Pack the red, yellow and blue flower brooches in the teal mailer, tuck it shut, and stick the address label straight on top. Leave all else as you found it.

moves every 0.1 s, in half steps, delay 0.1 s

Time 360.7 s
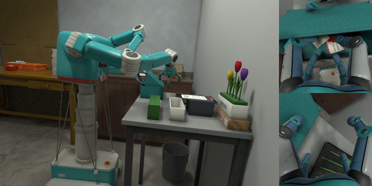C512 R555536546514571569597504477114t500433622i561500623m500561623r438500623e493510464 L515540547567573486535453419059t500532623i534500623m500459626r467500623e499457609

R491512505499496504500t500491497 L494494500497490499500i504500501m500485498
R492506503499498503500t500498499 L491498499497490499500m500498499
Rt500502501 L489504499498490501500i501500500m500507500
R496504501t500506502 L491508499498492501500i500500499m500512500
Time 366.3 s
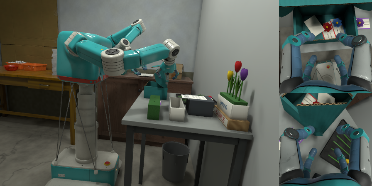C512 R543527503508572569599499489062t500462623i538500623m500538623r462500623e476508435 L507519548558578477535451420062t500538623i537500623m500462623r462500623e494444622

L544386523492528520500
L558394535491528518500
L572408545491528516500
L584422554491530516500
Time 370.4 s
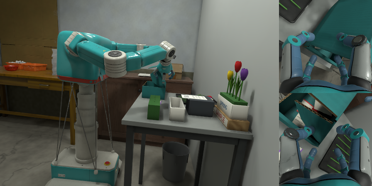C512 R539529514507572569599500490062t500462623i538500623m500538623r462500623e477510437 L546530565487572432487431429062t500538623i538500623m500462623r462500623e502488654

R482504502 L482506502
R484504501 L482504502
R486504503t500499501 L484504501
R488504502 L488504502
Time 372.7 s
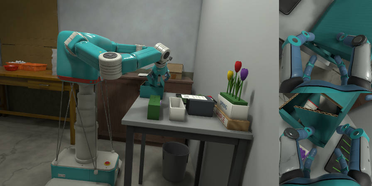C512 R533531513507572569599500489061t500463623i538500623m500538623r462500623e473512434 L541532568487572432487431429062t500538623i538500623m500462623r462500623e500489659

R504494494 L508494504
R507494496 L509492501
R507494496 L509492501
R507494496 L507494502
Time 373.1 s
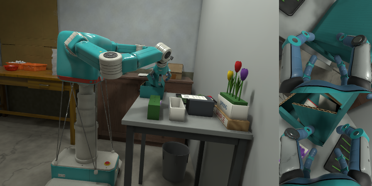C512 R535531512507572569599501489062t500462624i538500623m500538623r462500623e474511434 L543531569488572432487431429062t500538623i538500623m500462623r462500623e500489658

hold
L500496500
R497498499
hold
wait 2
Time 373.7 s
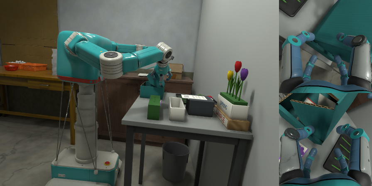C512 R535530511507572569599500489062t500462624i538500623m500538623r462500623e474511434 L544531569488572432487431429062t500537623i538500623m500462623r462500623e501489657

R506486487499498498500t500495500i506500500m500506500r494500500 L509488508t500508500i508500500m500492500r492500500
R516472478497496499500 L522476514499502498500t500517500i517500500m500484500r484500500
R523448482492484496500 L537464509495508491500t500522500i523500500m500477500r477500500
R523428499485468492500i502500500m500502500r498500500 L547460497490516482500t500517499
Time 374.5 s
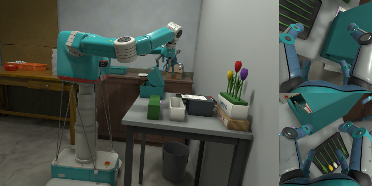C512 R539507517491586550595493530072t500457624i543500623m500543623r457500623e490490451 L560523560488567427452431445110t500561623i561500623m500439623r439500623e506490639

R462488595460464492500 L497530404496536457500
R456514589458470493500e529462587 L490530408499536458500
R460526577460476494500e521462582 L490524419501532466500
R468526563465480497500e514456573 L492516433503526472500
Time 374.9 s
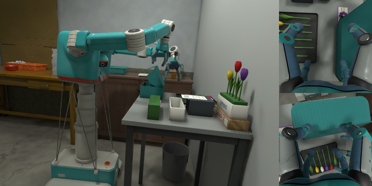C512 R530509535487598518585502552072t500457624i543500623m500543623r457500623e497481471 L559530540489569429422449463110t500561623i562500623m500438623r439500623e507493621

R477516546472486499500e506460561 L496508451505518477500
R485506530481492500500 L499504466503512484500
R491500516 L501498483501506491500
R497500505497500499500 L498498494
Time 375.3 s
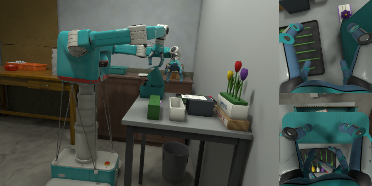C512 R527512543486599502581510558072t500457624i543500623m500543623r457500623e498475481 L559532532490572431413460471110t500561623i562500623m500438623r439500623e506493612

L498496501500500500500
hold
hold
hold
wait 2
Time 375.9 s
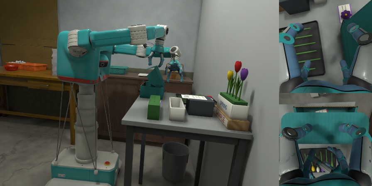C512 R527512542487599502581510557072t500457624i543500623m500543623r457500623e498475481 L559531532490572431413460471110t500561623i562500623m500438623r439500623e506493612

L499496503
hold
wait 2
R496502501 L494510489
R494506500 L491522480
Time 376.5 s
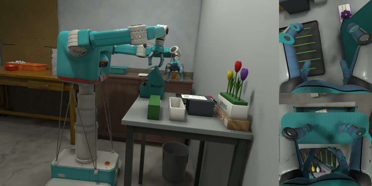C512 R527512542487599502581510557072t500457624i543500623m500543623r457500623e498475481 L559531532490572431413460471110t500561623i562500623m500438623r439500623e506493611

R496510499 L490528476
R496510499501500497500 L490526476
R494510502 L489522480
R496508499499500498500 L487516485
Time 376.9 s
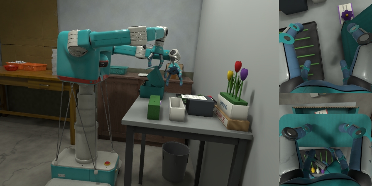C512 R526515543488599502581509557072t500457624i543500623m500543623r457500623e498477480 L557538527490572431413460471110t500561623i562500623m500438623r439500623e504496607

R496508499 L485512494
R496508501499500498500 L487508500
L492502501
R497500499
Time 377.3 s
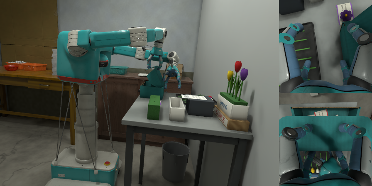C512 R526517543489599502582508557072t500457624i543500623m500543623r457500623e498478479 L555541526490572431413460471110t500561623i562500623m500438623r439500623e505498609

hold
hold
hold
hold
R494502502498500488500t500505500i492500500m500495500r505500500 Lr499500499
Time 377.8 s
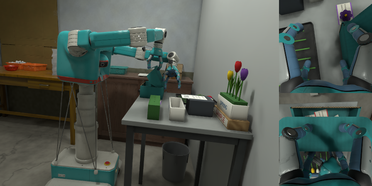C512 R526517542489599502582508557073t500457624i543500623m500543623r457500623e498478479 L555541526490572431413460471110t500561623i562500623m500438623r439500624e505498609

R492508501496500474500i490500500
R490512501494498468500t500505500i495500500m500500499r501500500
R490514501494498464500t500506500i495500500m500501500r499500500
R488516502494500462500t500504499i495500499m500495499r505500499 Lr498500500
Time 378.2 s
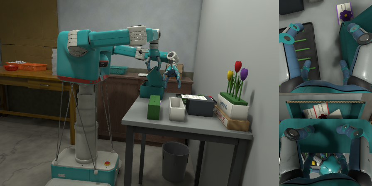C512 R525520543512599498581492558065t500463624i538500623m500542623r459500623e497476475 L554541526490572431413460471110t500561623i562500623m500438623r439500623e505498609

R488516502494500464500t500506498i491500498m500489499r511500498
R488516502496500468500t500507498i488500497m500486498r513500498
R487514504496500470500t500507498i487500497m500487498r513500498
R486514503496500474500t500504500i492500499m500492499r508500499
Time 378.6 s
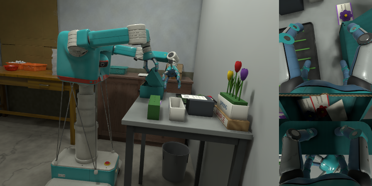C512 R523524543537593494577473558048t500471622i530500622m500533622r467500622e497476474 L555541526490572431413460471110t500561623i562500623m500438623r438500623e505498609

R484514503495500479500t500501500m500495499
R486512503497500484500t500495502i505500502m500502502r497500502 L498496501
R488510502498500488500i506500502
Ri507500501m500503501
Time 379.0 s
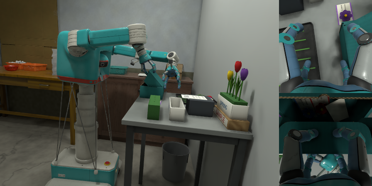C512 R521527543549587491573465559051t500469623i532500623m500533623r467500623e497476476 L554541526490572431413460471110t500561623i562500623m500438623r438500623e505498609

Ri505500501r498500501
R498498501500500500500t500499500m500501500
Ri501500500r499500500
R496502501499500496500t500499500i498500499 Lr501500500
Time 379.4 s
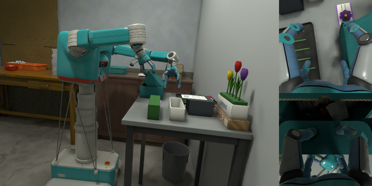C512 R521527543549587491573464559054t500467623i536500624m500534624r465500624e497476476 L554541526490572431413460471110t500561623i562500623m500438623r438500623e505498609

R492508501499500492500i497500499r500500499 Lr501500500
R488514502498500488500m500499500r501500499
R486518503497500486500i497500500
R486520503497500486500i497500500
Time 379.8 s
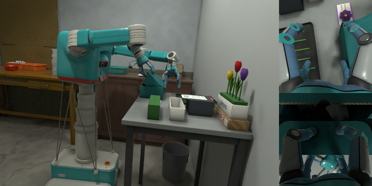C512 R519530544556582490570459559055t500467623i535500623m500535624r465500623e498477478 L554541526490572431413460471110t500561623i562500623m500438623r439500623e505498609

R488520502498500488500i496500500r502500500
R488518502499498490500m500498500
R490518501498500494500
R492516501499500498500r502500499
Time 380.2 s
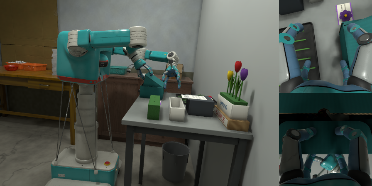C512 R517534544562577489566455560055t500467623i534500624m500535624r466500623e498479481 L554541526490572431413460471110t500561623i562500623m500438623r439500623e505498609

R494512502i497500499m500497499
R496508501r503500500
hold
R498500501
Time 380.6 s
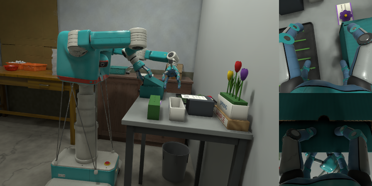C512 R516536544563577489566455560054t500467623i533500623m500534623r466500623e498480481 L554541526490572431413460471110t500561623i562500623m500438623r439500623e505498609

Rm500497500
Rt500498500i500500499m500499500r501500500
R496500501500500506500t500492500i508500500m500506500r493500500
R494500500503500514500i509500500m500508500r492500500
R494500500504500520500i509500500m500508500r491500500
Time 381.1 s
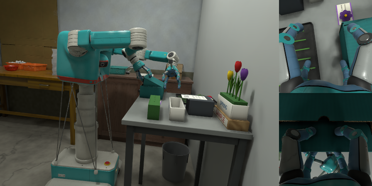C512 R516536544560579489567457560061t500462623i536500623m500537623r464500623e498480480 L554541526490572431413460471110t500561623i562500623m500438623r439500623e505498609

R492504501503500520500i507500500m500506500r493500500
R490508501501500516500i503500500r496500499
R488512502502500512500i500500501
R489518504i498500500r500500499
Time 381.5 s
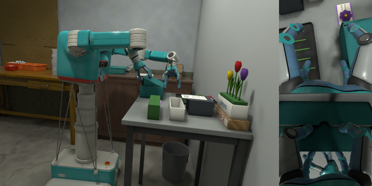C512 R514538544550586491573464559072t500459623i544500623m500545623r456500623e498482478 L554541526490572431413460471110t500561623i562500623m500438623r439500623e505498609

R491522503500500500500r502500500
R491524503498500494500m500498500r503500501
R492524501497500492500m500497500
R494520500500500494500m500496499r504500500
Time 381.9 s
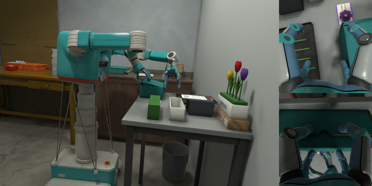C512 R512543545551586491572464559073t500459623i542500623m500545623r455500623e499485480 L554541526490572431413460471110t500561623i562500623m500438623r439500623e505498609

R496518499500500494500
R496512501m500496500r505500500
R496506501r505500500
R498502501r505500500
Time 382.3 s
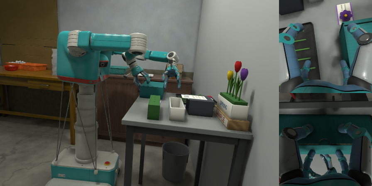C512 R512547545554584490571461559070t500459623i542500623m500543623r457500623e499487481 L554541526490572431413460471110t500561623i562500623m500438623r439500623e505498609

Rm500497500r505500500
hold
hold
R496480501t500506500i494500500m500493500r507500500 L500488500t500494500i494500500m500506500r506500500
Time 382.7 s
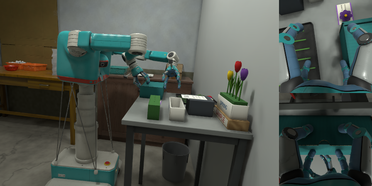C512 R512547545554584490571461559069t500459623i542500623m500542623r458500623e499487481 L554541526490572431413460471110t500561623i562500623m500438623r439500623e505498609

R492458501t500512500i488500500m500488500r513500500 L502480499t500488500i488500500m500512500r512500500
R492436501502504499500t500512500i488500500m500488500r512500500 L502470499i488500500m500512500r512500500
R492426496508512497500t500511500i488500500m500489500r511500500 L504466499t500493500i488500500m500512500r512500500
R501428483521532493500t500506498i491500498m500491498r510500497 L506462500t500496500i488500500m500512500r512500500
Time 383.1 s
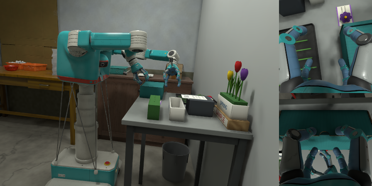C512 R511537545554584491572460557047t500470623i531500623m500531623r469500623e498480480 L555536525490572431413460471088t500551623i551500623m500449623r449500623e505495608

R512436466534550489500t500503500i498500500m500498500r503500500e490462457 L504460499t500496500i488500500m500512500r512500500
R523448450542560488500t500505499i493500498m500493498r508500498e486472439 L501460504501498502500t500495500i488500500m500512500r512500500
R530458439546564487500t500512496i483500494m500484494r517500494 L498458513502494506500t500493500i488500500m500512500r512500500
R534472432547564489500t500501500i498500500m500498500r502500500 L491458524503494508500t500491500i488500500m500512500r512500500
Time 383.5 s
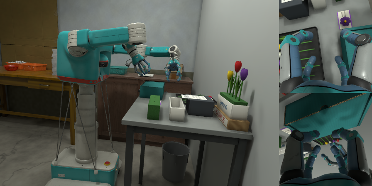C512 R514525537557582491582444514033t500476622i524500622m500523622r478500622e496475468 L556528526490572432414459470070t500545623i537500623m500462623r463500623e505490609

R535480427547564489500t500496501i505500502m500505502r494500502 L485462537503494508500t500488500i488500500m500512500r512500500
R537488427547562489500t500493503 L479470549503492508500t500488500i488500500m500512500r512500500
R538496424549562488500i505500502 L475478557503492508500t500487500i495500500m500505500r505500500
R540504423549562488500 L472490560503492508500t500487500i495500500m500505500r506500500
